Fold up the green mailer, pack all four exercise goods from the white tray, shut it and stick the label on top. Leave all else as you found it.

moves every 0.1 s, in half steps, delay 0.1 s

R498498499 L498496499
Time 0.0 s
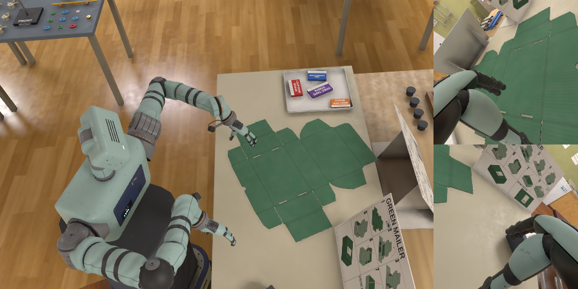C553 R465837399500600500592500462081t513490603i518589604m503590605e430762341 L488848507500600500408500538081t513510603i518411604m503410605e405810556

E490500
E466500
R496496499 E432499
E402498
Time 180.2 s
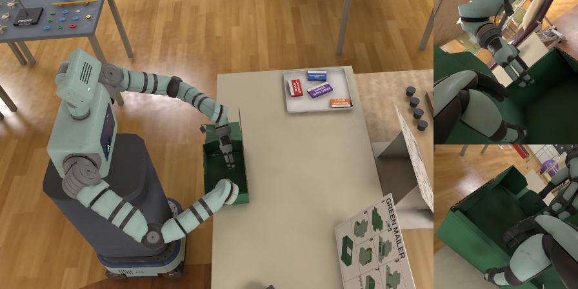C553 R470858453500600497502503600044t513512605i518569605m504568605e409819394 L473850487507596472474528592048t513489605i517430605m504427606e417824574

R499458556504510500500 L478486597516504506500t500493499i500505499m500503499
R500486576502512500500 L478494601512504506500t501480496i500512498m500507498
R500512578502512500500 L478498603510504504500t500497500i500502500m500502500
R498534568500512500500 L478500601510504504500t500506500i500496500
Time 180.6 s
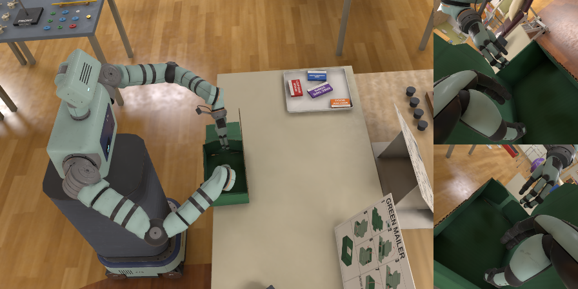C553 R470849465500600500509500600043t513512605i518567605m504567605e413816398 L468847508503599485475515596035t513482604i517437605m504432605e413818589

R497558548500508498500 L476502599510504504500i500493501
R497572530502504498500 L474510591510504504500
R496574518500504500500 L470538567508504504500
R496570512 L463570541504506502500
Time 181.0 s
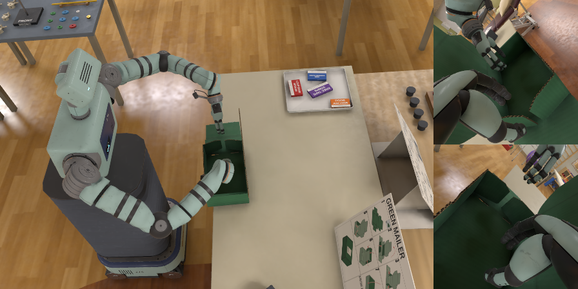C553 R470861476500600500516500599043t513512605i518567605m504567605e414822406 L463849530501600492477508597042t513487604i517433605m504433606e404814603

R496558508500502498500 L462586521
R496546502 L464582509500504502500
R498524498 L476550503
R498506498
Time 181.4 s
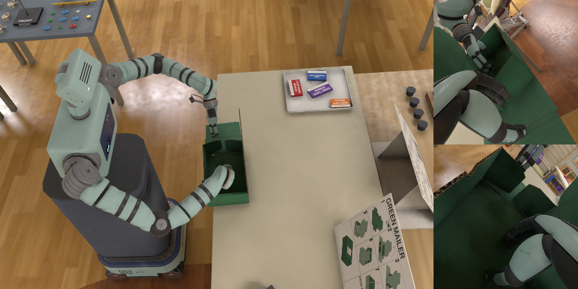C553 R470875478500600500517500599043t513512605i518567605m504567605e411828410 L455866537500600493481506598043t513488604i517433605m504433606e395821605

hold
hold
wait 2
R496496498 L498498498
R494494498
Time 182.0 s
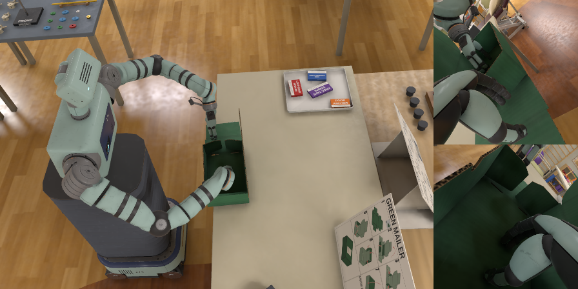C553 R470876478500600500517500598043t513512605i518567605m504567605e411829411 L454868537499600494481506598043t513488604i517433605m504433606e394822605

hold
L498496498
hold
hold
R498500498
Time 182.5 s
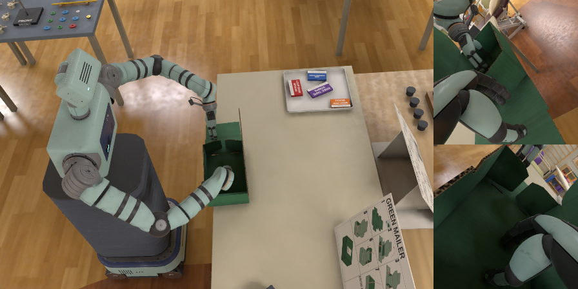C553 R470876478500600500517500598043t513512605i518567605m504567605e411829410 L454868536499600494481506598043t513488604i517433605m504433606e394822605

R498506498
R498510498
R498512498
R498514498
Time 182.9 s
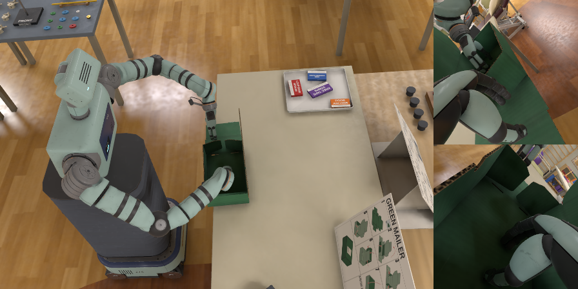C553 R470876478500600500517500598043t513512605i518567605m504567605e411829410 L454868536499600494481506598043t513488604i517433605m504433606e394822605

R498516498
R498518498m500501501
Rm500502501 L502498498
R498518496t500501500
Ri500502501
Rm500503501
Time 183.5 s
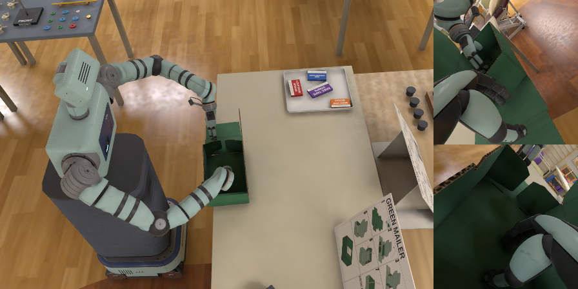C553 R470876479500600500517500598043t513511604i518566605m504566605e411829411 L454868536499600494481506598043t513488604i517433605m504433606e395822605

L506506486498502498500
R498520496t499502500m499504501 L513520464494504494500
L521522443494506494500
L522514431498508498500
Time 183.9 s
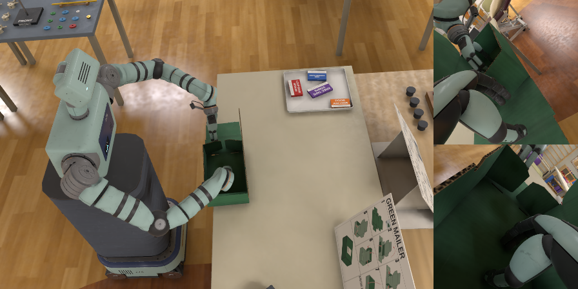C553 R470876479500600500517500598043t513511604i518566605m503566605e411829411 L456872531502600491484510598043t513488604i517433605m504433606e396825602

Ri500503501m500504501 L516508428500512500500
L500510428500518500500
L480510432500518498500
Rt500502500 L463506441500512498500
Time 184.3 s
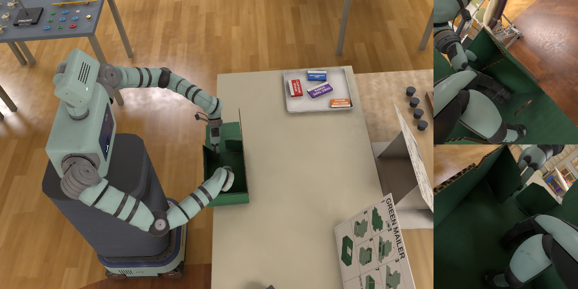C553 R470876478500600501517499598043t513511604i518566606m503567605e411829411 L458874515501599490495510599043t513488604i517433605m504433606e404829591

R498518498 L463502459500506500500
L482500482
Ri500503500 Li501499500
L500500498
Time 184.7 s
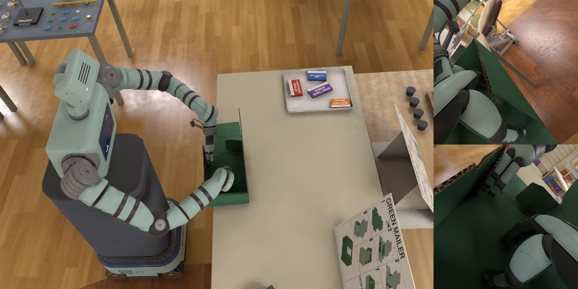C553 R470876478500600501517499598043t513511604i518566606m503567605e411829411 L452875508501599490499510599042t513488604i517434605m504433606e404831587

hold
R498518498498500500500t499503501i500504500
hold
hold
Li501498500
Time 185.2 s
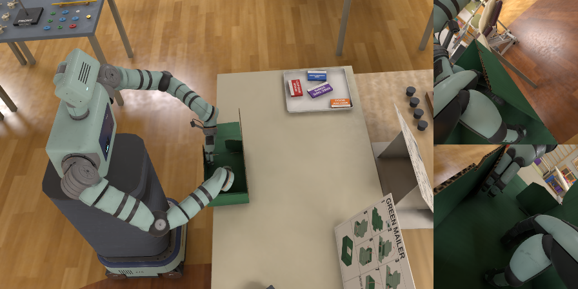C553 R470876478500600500517500599044t513511605i518567605m503568605e411829411 L452875508500599490499510599042t513488604i518434605m504433606e404831587

hold
Rt499502500
hold
Rt499502499
hold
Rm500502501
Li500498500
hold
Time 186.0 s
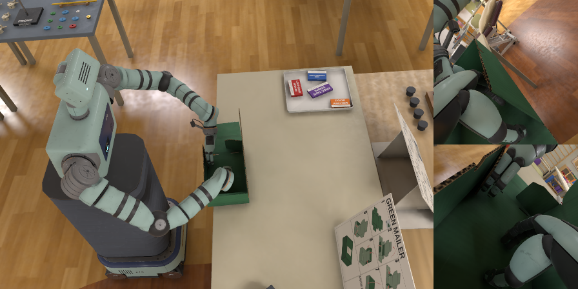C553 R470876478500600500517500599044t513511604i518567605m503568605e411829411 L452875508500599490499510599043t513488604i518433605m504433606e404831587

Li500497500
hold
Rt499503500 L500498500i501498500
Ri501502500
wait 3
Rt498503501 L510496520500494500500
L529494557500482500500
Rt498503501 L532490585500476500500
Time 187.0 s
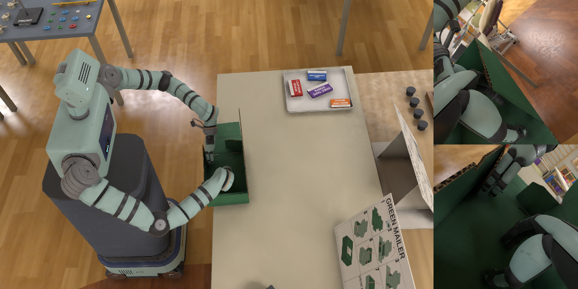C553 R470876478500600500517499598044t513511604i518568605m504568605e411829411 L453875509501599490497510599044t513488604i518431605m504433606e404831588

Ri500501500 L518486596500474500500i500501500
Rt498503500 L524488587502474500500
Ri499500501m500502502 L552492571502474500500i499502500
L569494538500474500500
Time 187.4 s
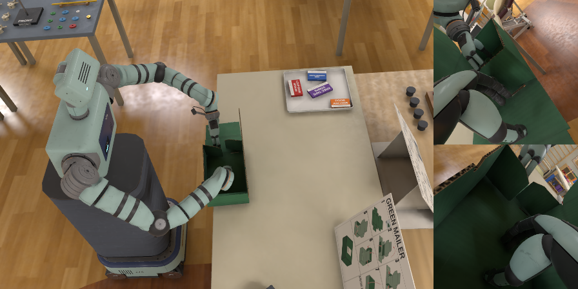C553 R470876479500600500517500598044t513511605i518569605m503567605e411829411 L459873529503599490477510597044t513488604i518432605m504433606e397827599

L566492496500478498500
Ri500499500 L543496461502482500500
Ri500499500m501502501 L509500438502486500500
Ri501498500 L496504428500484498500e511522468
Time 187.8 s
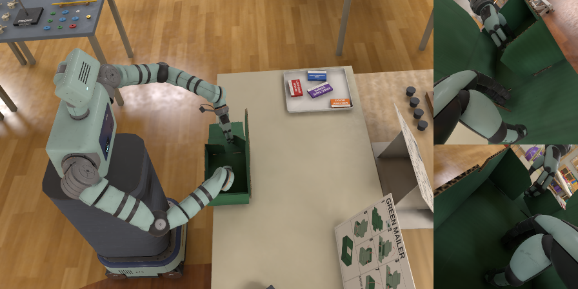C553 R470876479501600501518499598044t512512605i517569606m503567606e411829411 L472872531504599491462510592043t513488604i517433605m504433606e402826595

Rm502502501 L506510428500480498500e513526456
Rt499503499i501497499 L522512431500474500500
Rm502501501 L535510439500468500500
L529506457500474498500
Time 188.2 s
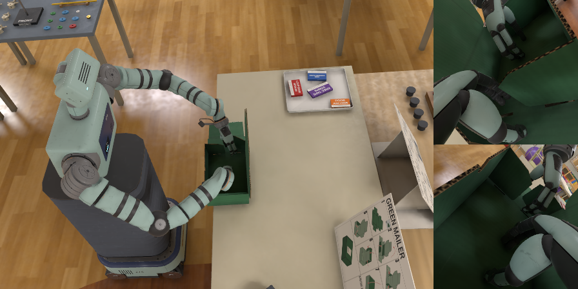C553 R470876479501600500518499598044t512512605i518569606m503568606e411829411 L474874515505600492448510585043t513488604i517433605m504433606e405830586

Rt499503500i500498500m501501501 L514500482500488498500
Ri500499500
Ri500501500 L500498500
hold
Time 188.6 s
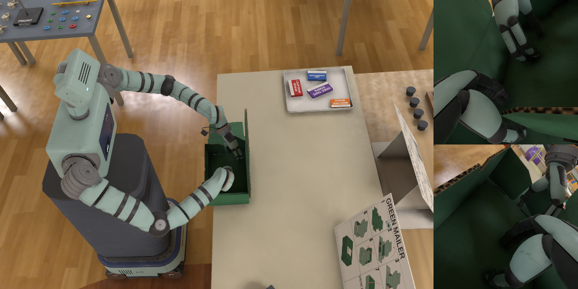C553 R470876478501600501518499598043t512512604i518566605m503568605e411829411 L478875510507599492438510578043t513488604i517433605m504433606e407832581

R496520496t500502500m501500501
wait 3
Ri499501501
hold
Ri499502501m501499502
Rt500501501
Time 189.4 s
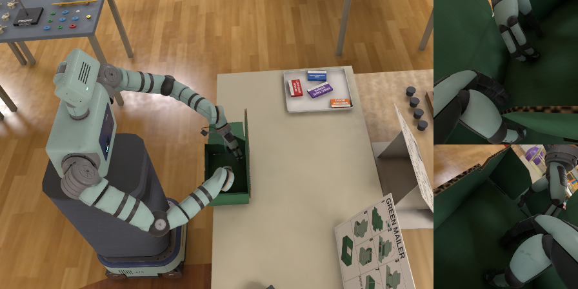C553 R470876478501600501517499598043t512512604i518566605m504568605e411829411 L478875510507599492438511578043t513488604i517433605m504433606e407832581

R496520498m501499501
hold
hold
Ri500503500
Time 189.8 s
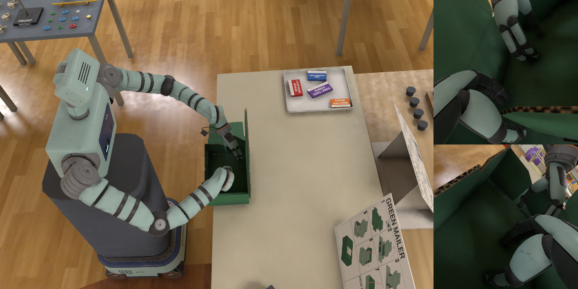C553 R470876479501600501517499598043t512512605i517566606m504567606e411829411 L478875510507599492438511578043t513488604i517433605m504433606e407832581

hold
Rt501501500i501503500
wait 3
Ri501504499
Rm500499500
Rt501501500i500503500 L502500500
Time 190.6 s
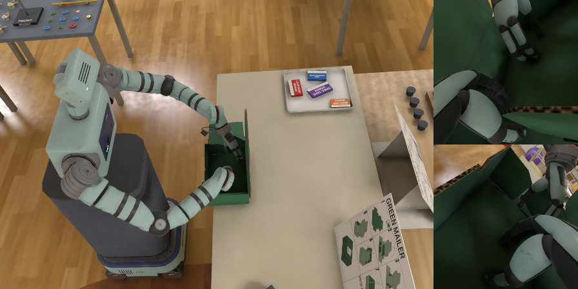C553 R470876479501600500517499598044t512512605i518568605m504567605e411829411 L478875510507599492438511578043t513488604i517433605m504433606e407832581

Ri500499500
Ri499498501
Ri499497500
hold
Ri499496500m500500501 L496500504500502500500
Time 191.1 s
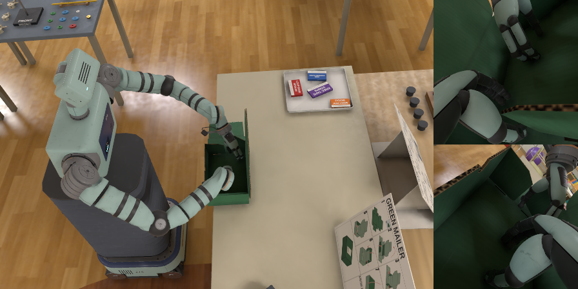C553 R470876479500600500517500599045t512511604i518570605m504567605e411829411 L478875510507599492438511578043t513488604i517433605m504433606e407832581

L479496529500516500500
Ri500495500 L463492559500530500500
Rt502502500 L472488583500534500500
Rt502502501i500495500 L486484596500530502500
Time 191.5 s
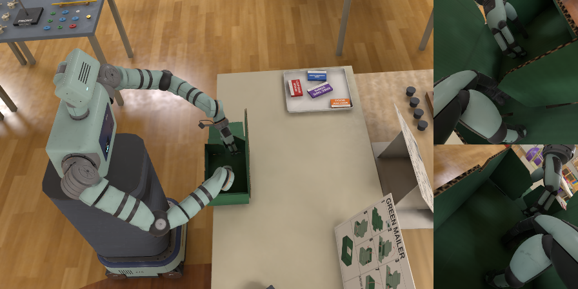C553 R470876479500600500517500599045t512511604i518569605m503567605e411829411 L472875519506599491451511586043t513488604i517433605m504433606e405830588

Rt503502501i500494500m500501501 L482488600498520500500
Rt503503501 L470490601492510498500
L452482593486506496500
L438472581482504494500
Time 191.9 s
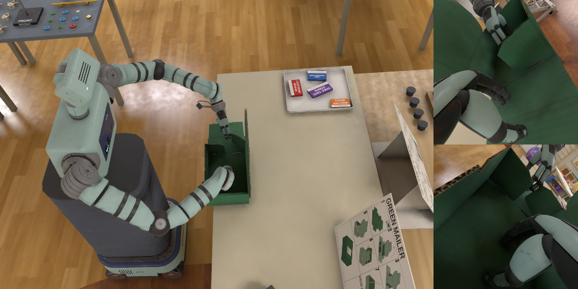C553 R470876479500600500517500599043t512511605i518567605m504566605e411829411 L467872541507599486462515591043t513488604i517433605m504433606e396826601

Rt503503500m500502501 L430468576480504492500
L432468568482506492500
L457480539488504496500
hold
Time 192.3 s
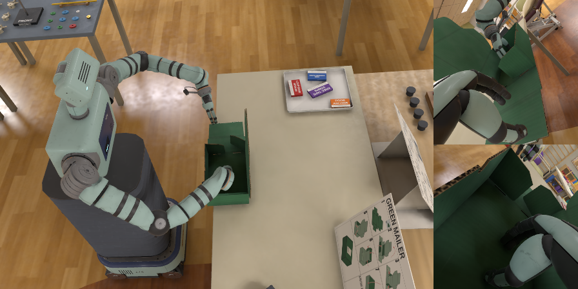C553 R470876479501600500517500599043t512511605i518567605m503566605e411829411 L453865556512595473466530589043t513488604i517433605m504433606e377823614

Rt504503500m500503501 L500498500
hold
Rt504504500 L508500498502500502500
L542510489508496504500
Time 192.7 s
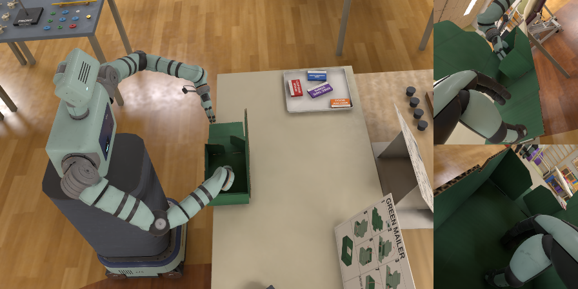C553 R470876479500600500517500599043t512511605i518567605m504567605e411829411 L452865556512595472467531589043t513488604i517433605m504433606e375823615

L578520480514490508500
Rm500503501 L593524478518488510500
L593524474518488508500
L589520462516488506500
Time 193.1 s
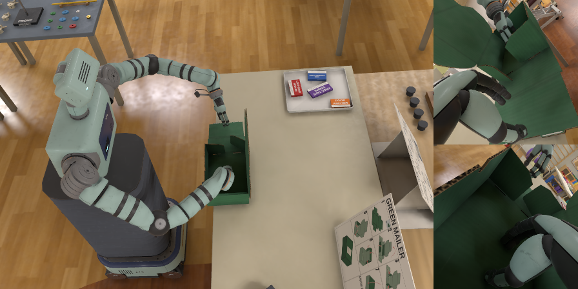C553 R470876479500600500517500599043t512511605i518567605m504567605e411829411 L469870553507598482459519589043t513488604i517433605m504433606e389824608

Rt504504500i500496500 L577514446514488506500
Rt505504500m500504501 L538506435510494504500
L500500430
L470496435502506498500
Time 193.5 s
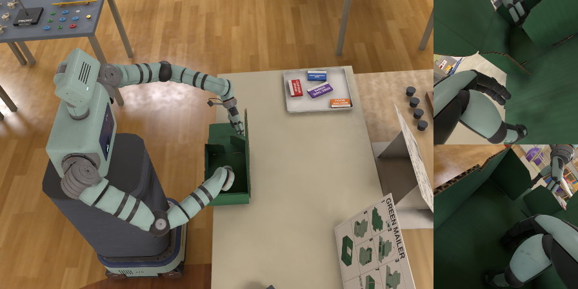C553 R470876479500600500517500599043t512511604i518567605m504567605e411829411 L481873541503599490454510588043t513488604i517433605m504433606e404824595

R496520496 L457492441500510498500
L463496439500506500500
Rm499504501 L478502430500500500500
L496506426500492500500
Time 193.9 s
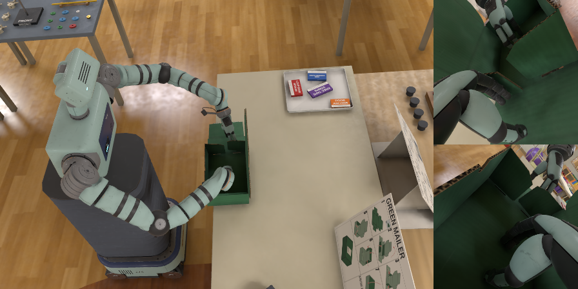C553 R470876479500600500517499599043t512511604i518568605m504567605e411829411 L473873527504599491458510590043t513488604i517433605m504433606e404825594

Ri500495500 L512508428500484500500
L528508435500476500500
L537508443500474500500
L525504465500482500500
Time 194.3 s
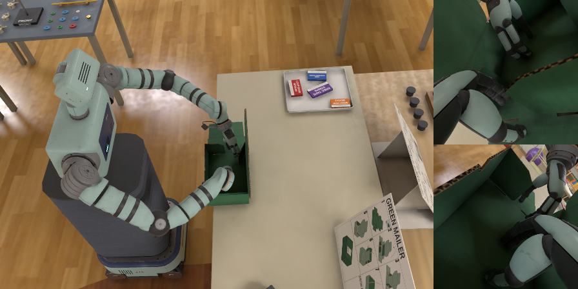C553 R470876479500600500517499599044t512511604i518568605m503567605e411829411 L477875512505600491446510583043t513488604i517433605m504433606e408828585

Lm500499499
Lm499498499
hold
Rm500503501 Lm499497500
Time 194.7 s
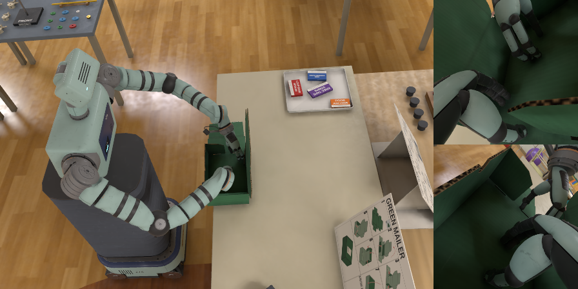C553 R470876479500600501517499599044t512512604i518568606m503568605e411829411 L479876510505599491441510580042t513488604i517433605m504435605e410829581

hold
Ri499494499 Lm499496500
hold
Rt505504500
Ri500497500m500502501
Ri501502500 Lm499496501
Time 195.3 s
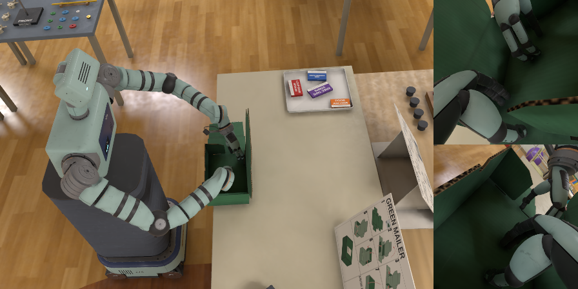C553 R470876478501600500517500599041t513512604i517562605m503568605e411829411 L479876510506599491441510580043t513488604i517433605m503434605e410829581

Ri501504501
Rt505503501i501505501
Ri500505501m499501502
Rt505502501i500506501
Ri500506500m499500501 L502498500500500500500
Ri500506500
Rt505501500m500500501 Lm500498499
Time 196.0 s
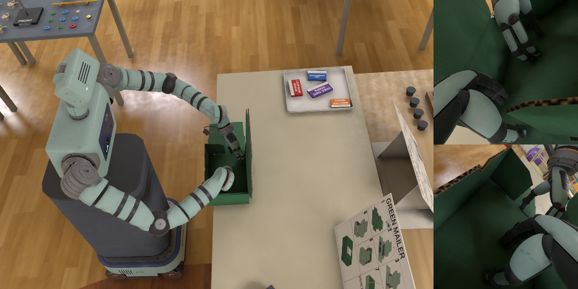C553 R470876478501600500517500599043t512512605i518567606m503568606e411829411 L479876510506599491441510580043t513488604i517433605m503432606e410829581

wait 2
Ri500501500m500500501
Ri501500500 L500496506500502500500m500498500
Rt505502500 L483494532500514500500
Ri500499500 L465492561500524502500
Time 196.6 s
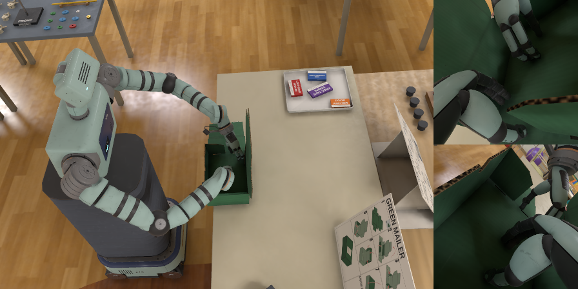C553 R470876479501600500517500599044t513512605i518570605m503568605e411829411 L479875510506599491442511581044t513488604i517433605m503431605e410829581

L472488581500526502500
Rt505501500i500498500 L486484588500522500500m500501500
Ri500498500 L494490592498516500500
Ri500498500 L494494592496510500500m500502500
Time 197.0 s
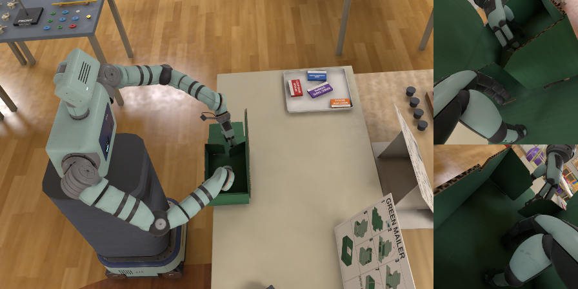C553 R470876479501600500517500599044t513511605i518569605m504567605e411829411 L474873526505599490457511590044t513488604i517433605m503431605e404825593

Rt505502500i500497500 L480492586490508496500
L462488577486508494500
Ri499497500 L444484567482506494500
L431482560478506493500
